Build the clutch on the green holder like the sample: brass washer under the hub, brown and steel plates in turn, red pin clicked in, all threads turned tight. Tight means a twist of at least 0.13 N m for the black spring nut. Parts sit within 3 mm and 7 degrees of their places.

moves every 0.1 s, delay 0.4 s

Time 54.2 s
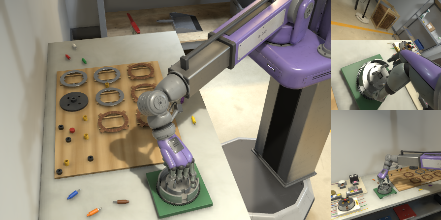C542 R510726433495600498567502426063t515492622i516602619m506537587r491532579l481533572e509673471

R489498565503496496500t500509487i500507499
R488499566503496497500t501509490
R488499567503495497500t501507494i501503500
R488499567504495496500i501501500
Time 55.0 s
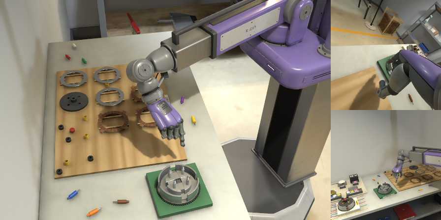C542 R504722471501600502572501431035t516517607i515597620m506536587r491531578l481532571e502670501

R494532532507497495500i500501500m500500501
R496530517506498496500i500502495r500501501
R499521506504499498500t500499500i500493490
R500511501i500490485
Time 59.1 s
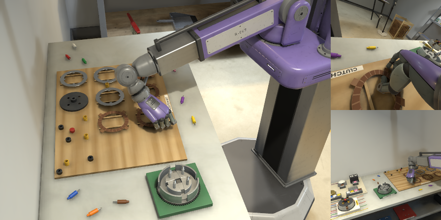C542 R499744504513598517578500437012t518526605i517568606m506537587r491531578l481533570e491690520

Ri500495499
Ri501496499
Ri501496499
Ri501496499
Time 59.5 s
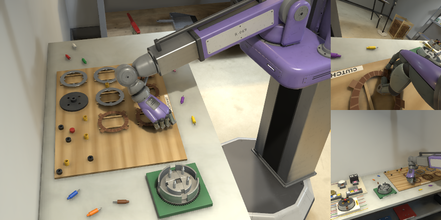C542 R499744504513598517578500437011t517523604i519562604m506537587r491531578l481533570e491690520

Rt500502500i500499500
Rt500505499i500498498m500498497r500499497l501499498
Rm500498496r500499496l502499496
Rt500504499i501495498m500498496r500499496
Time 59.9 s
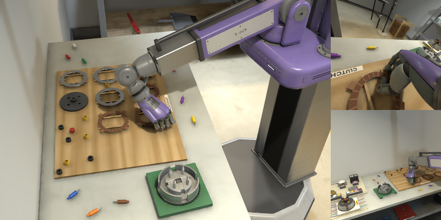C542 R499744504513598517578500437009t517523604i519557603m506537587r491531578l481533570e491690520

Rt499504498i501494497m500498496r500499496l502499496
Rm500498496r500499496l501499496
Rm500499496r500499496
Rt498503498m500499496r500499496l501500496
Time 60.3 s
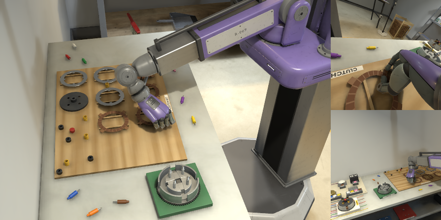C542 R499744504513598517578500437006t518525604i519558603m506535584r491530576l482532568e491689520

Rm500499496r500499496l501500496
Rm500499496r500499496
Rm501499496r500499496l500500497
Rm501499496r500500496
hold
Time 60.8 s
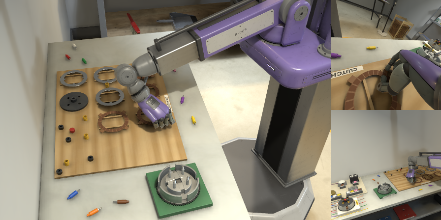C542 R499744504513598517578500437005t519526605i519558604m506533578r492529571l483531562e491689520

Rt497503498m500500497r500501497
hold
hold
R500498501
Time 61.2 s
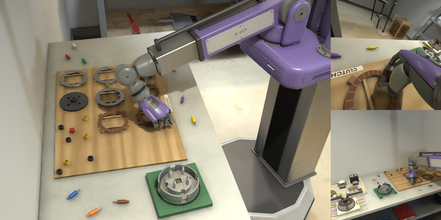C542 R499744504513598517578500437004t519526605i519558604m507532573r492528566l483531557e491689520

R500496501
R501492501
R501489501498500501500
R501484501496501503500
R501478500494502505500
R502469498493504506500
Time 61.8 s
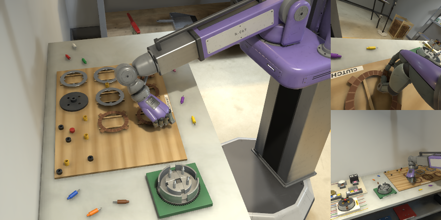C542 R499743504513598517578500437004t518526605i519558604m507532571r492528565l483531557e490689520

R503462495492505507500
R504454486494508505500
R506451475496510503500
R508458458498512501500
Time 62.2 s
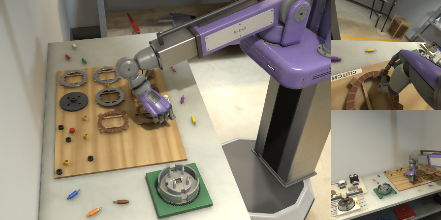C542 R499737504510599512577500437004t517526605i519558604m507532571r492528565l483531557e493683522

R510470445499514501500
R512484435500516500500
R513493432500517500500
R513498430499517500500
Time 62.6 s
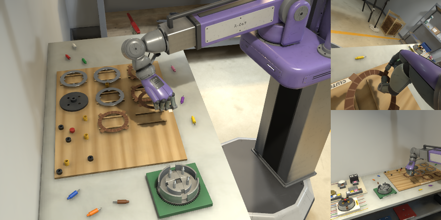C542 R500723500504600504572500431004t517526605i519558604m507532571r492528565l483531557e499669524

R513500430499517500500
R512500430499516498500
R512500430500515497500
R511501431501514494500
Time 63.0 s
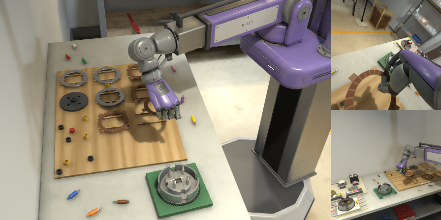C542 R504713475503600504555501417004t517526605i519558604m507532571r492528565l483531557e505662508

R511503434502513492500
R509508442502510491500
R508513452501508491500
R505518470500505494500
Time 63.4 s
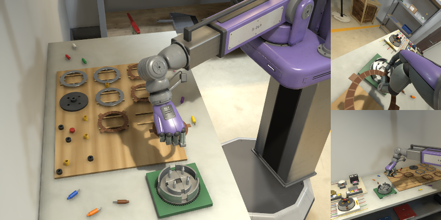C542 R509712448506600503536501407004t517526605i519558604m507532571r492528565l483531557e511662487

R503520484500503497500
R501514496
R501507499
hold
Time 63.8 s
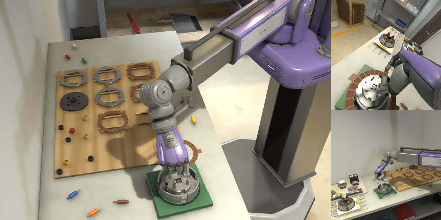C542 R513715424518598505523501403004t517526605i519558604m507532571r492528565l483531557e511665467

R501500501
hold
hold
R500499501
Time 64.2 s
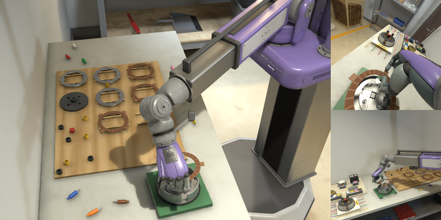C542 R513721420521598505520501402004t517526605i519558604m507532571r492528565l483531557e510671463

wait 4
R501499500499495501500
R502500499498489503500
R502501499497486505500
R502502499497487505500
R501507500498492503500
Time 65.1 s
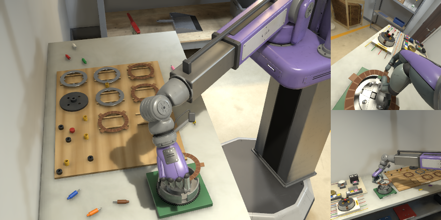C542 R513721420521598505520501402004t517526605i519558604m507532571r492528565l483531557e510671463

R500512500
R500516501
R500516501500500500500
R501516502
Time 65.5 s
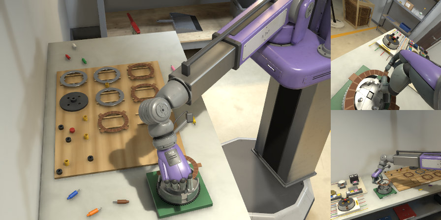C542 R514722419515599504535499406004t517526605i519558604m507532571r492528565l483531557e510671461

R500515501t499503497i501495498m500501499r500500498
R500512501
R500508501
R501504501
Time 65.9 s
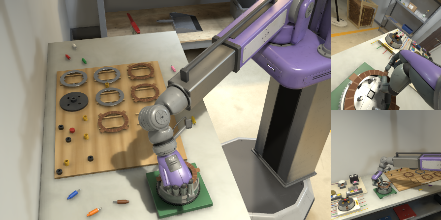C542 R514727419514599504538499407004t517526605i519558604m507532571r492528565l483531557e509676460

hold
hold
hold
hold
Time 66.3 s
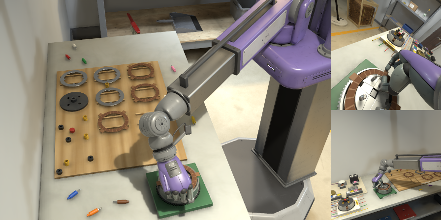C542 R514733419514599504538499407004t517527605i519559605m507533570r492528564l483531557e509681460

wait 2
R500497501
R500496501
R500496501498500500500i501494496
R500496502496500499500
R500497502495500499500
R500497501495500499500
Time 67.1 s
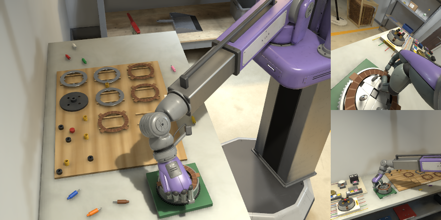C542 R514734419513599504538499407004t517527604i519559605m507533570r492528564l483531557e509681460

R500498501497500499500
R500499501
R500502502
R500504501
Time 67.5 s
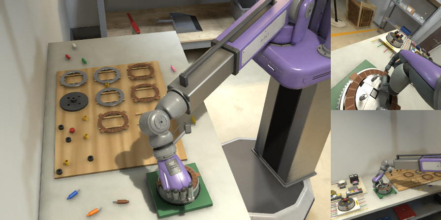C542 R514733419514599499538494408004t517527605i519559604m507533570r492528564l483531557e509681462

R500503501
R500501501
hold
hold
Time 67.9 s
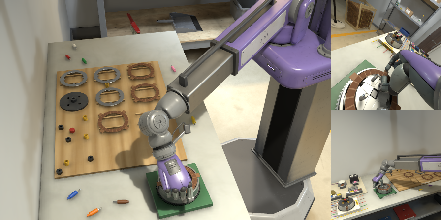C542 R514733419515599497538492408004t517527605i519559604m507533570r492528564l483531557e509682463

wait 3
Rt499501499i500497498r500500499
Rt500501500i500501500r500500501
Rt500499500r499500500
Rr500500499
Rt500498500i500501501r500500499
Rt500498500i500502501
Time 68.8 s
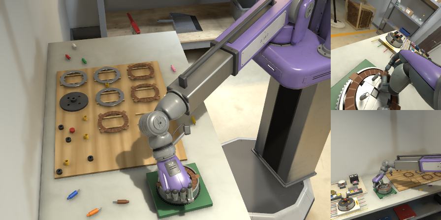C542 R514734419515599497538492408004t517527605i519559604m507533570r492528564l483531557e509683463

Rt499495500i499505501m500500501r500500501
Rt498492501i498511501m500501508r499501505l500499505
Rt499492501m499502509r499501506l500500508
Rt499494501m499502509l500500506
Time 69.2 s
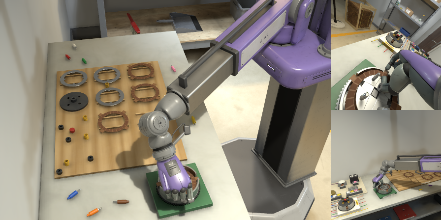C542 R514734419515599497538492408005t517526605i519559604m507533570r492528565l483531557e509683463

Ri500502499m499502508r500501503l499502508
Rt500496500r500501503
Rt500497500m500501505r500501503
Rm500501503r500501503
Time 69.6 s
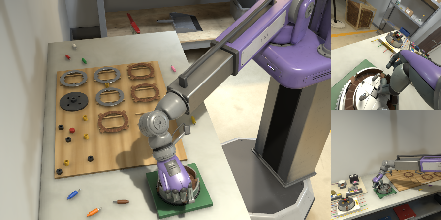C542 R514734419515599497538492408016t516520605i517569606m507534576r492529570l483530561e509683463

R500495502r500501503l501501502
R500486502t501498499m500501501
R499472503499501500500t501500499l501501502
R497458505499502500500t501503499
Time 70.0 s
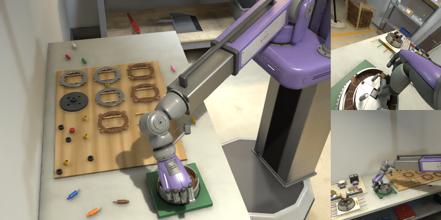C542 R514734419515599498538492408020t516518606i517571605m506535585r492530575l481532568e509683463

R490453516500505500500t500503498m500500501l500500501
R480457533501510499500t500503498
R470468549501516499500t500503499
R465482557501519499500t500503499
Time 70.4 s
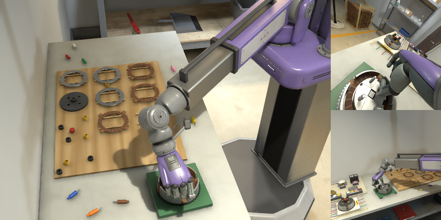C542 R513727419515599497537492407021t517518606i517571605m506536586r492531578l482532570e509679464

R462493560501521499500
R461499560501523499500
R461500561501525499500
R461500561502526499500
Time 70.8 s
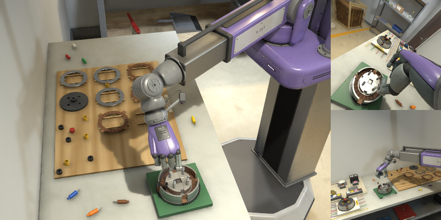C542 R505712433515599495522492403017t517522604i517571605m506536587r492531578l482532570e506665476

R461500562502528499500
R461500562502529499500
R462500562501529499500
R461500561501529499500
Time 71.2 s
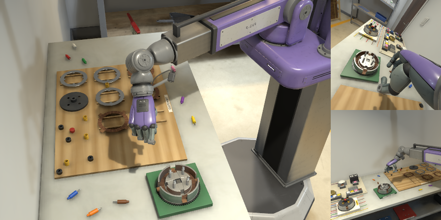C542 R490711456515598492491493401015t517524604i517571605m506536587r492531578l482532570e502664499

R461500561501530498500
R461500561501530498500
R461500561501529499500
R461500561501528499500
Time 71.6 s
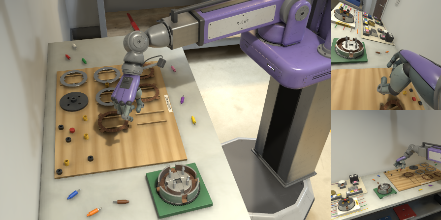C542 R475711479513598487454495411015t517524604i517571605m506536587r492531578l482532570e501663520

R461501561501527499500
R461502561500526499500
R463511558500525499500
R466524554500523499500
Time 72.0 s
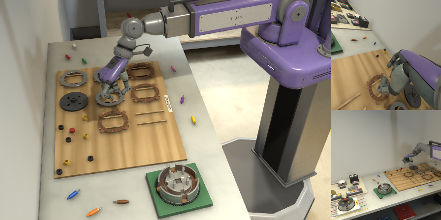C542 R459711503510598483423497436015t517524604i517571605m506536587r492531578l482532570e498663537

R472539544501520499500
R480549531501517500500
R489549517501513500500
R496541507500508500500
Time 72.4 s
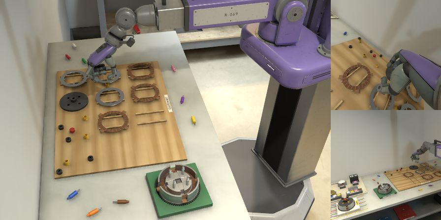C542 R445714526506598479406499466015t517524604i517571605m506536587r492531578l482532570e492664551

R499527502500504500500
R500515501
hold
R501501500
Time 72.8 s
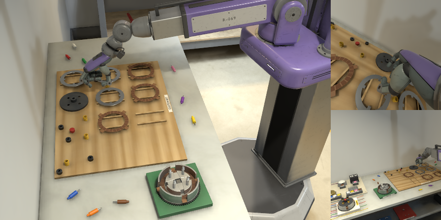C542 R438731537503598478401500486015t517524604i517571605m506536587r492531578l482532570e488677558

hold
hold
hold
hold
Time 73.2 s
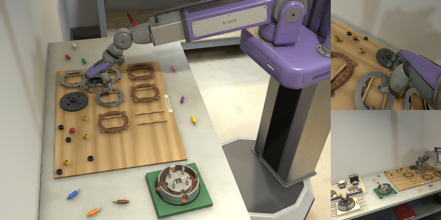C542 R437737537503597478401500488015t517524604i517571605m506536587r492531578l482532570e488684557

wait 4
R500502501
R500504501501501500500
R500505501
R501505501
R501506501
R501506501
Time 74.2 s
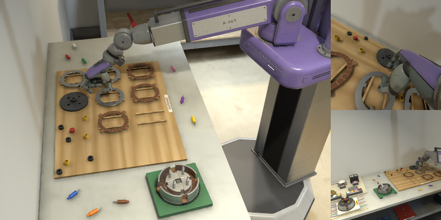C542 R437737537503598478401500488015t517524604i517571605m506536587r492531578l482532570e488684557

R500506501
R500506501
R500506501
R501505500
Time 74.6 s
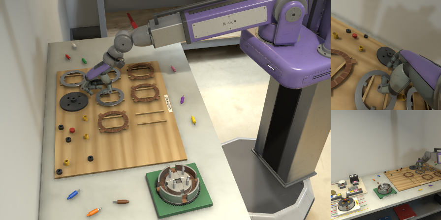C542 R437740537502598479401500489015t517524604i517571605m506536587r492531578l482532570e488686557

R501505500
R501504500
hold
hold
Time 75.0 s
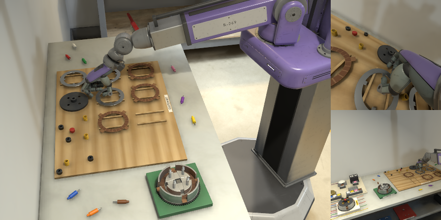C542 R437742537503598479401500489015t517524604i517571605m506536587r492531578l482532570e488688557

hold
hold
hold
hold
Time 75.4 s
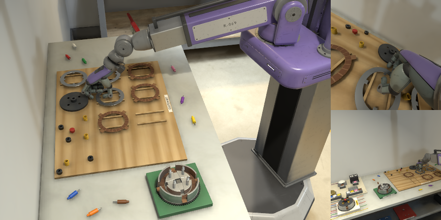C542 R438744537503598479401500489015t517524604i517571605m506536587r492531578l482532570e488690557

hold
Rt500501500i500498500
Rt501504500i501495500
Rt501504500
Rt500504500i500495500
Rt500503500i500495500
R500499500i500495499
Rt500502500i501495499
Rt500503500i501495499
R501500500t500504500i500499500
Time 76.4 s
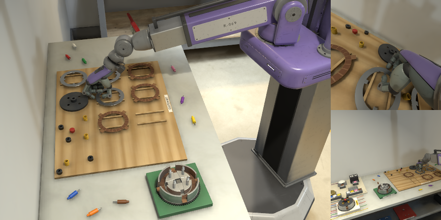C542 R438744537503598479401500489009t517528604i518566605m506536587r492531578l482532570e488690557

Rt500501499i500499499m500500499r500500499
Rt501503498i501496498m500499496r500499496l501499497
Rt501502498m500498496
Rt501503499i501495498m500498496r500499496l502499496
Rt500503498m500498496r500499496l502499496
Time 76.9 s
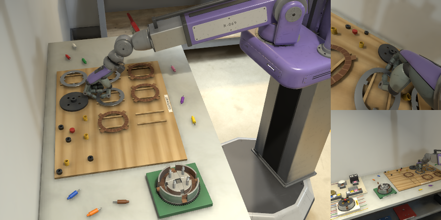C542 R437744537503598479401500489003t517531604i519561605m506536587r492531578l482532570e488690557

Rm500498496r500499496
Rt499504498m500499496r500499496l501500497
Ri500496498m500499496r500499496l501500497
Rm500499496r500499496l501500497
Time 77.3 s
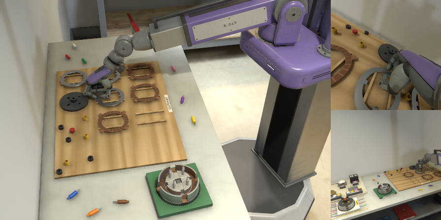C542 R438744537502598479401500489001t518532604i519560604m506535583r492531575l482531567e488690557

Rt500503497m500499496r500499496l501500497
Rm500499496r500499496l500500497
hold
Rm500500497r500500496l500501498
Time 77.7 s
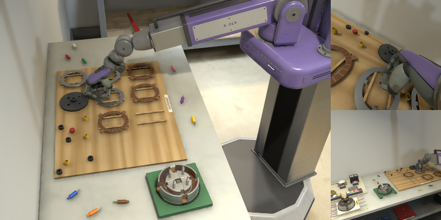C542 R438744537502598479401500489000t518533605i519560604m507533578r492529571l483531562e488689557

hold
hold
R500498500m500501498r499501498
R500496500
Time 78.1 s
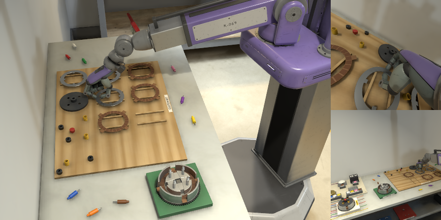C542 R438744537502598479401500489000t518533604i519560604m507532573r492528566l483530558e488689557

R500492500
R500489501
R501484501
R501478500
R502470497
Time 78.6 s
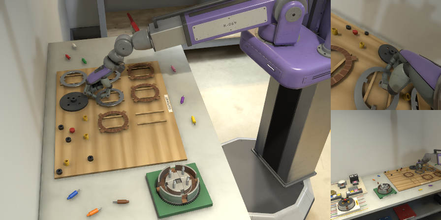C542 R438743537503598479401500489000t518533604i519560604m507533570r492529564l483531557e488689557

R504462494
R508455487
R513451479500499500500
R521456465
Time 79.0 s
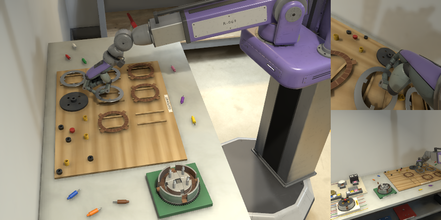C542 R438738537503598479401500489000t518533604i519560604m507533570r492529564l483531557e488684557

R528467454499498500500
R533481445499498500500
R535492442499498500500
R536498440500498500500
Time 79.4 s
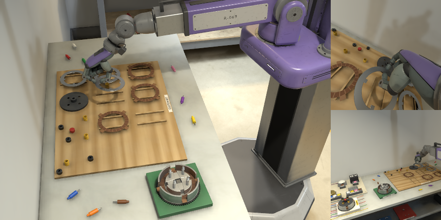C542 R441719530502598479401500489000t518533604i519560604m507533570r492529564l483531557e491671553

R535500440
R535499440499498500500
R535499441499498500500
R535499441499497499500
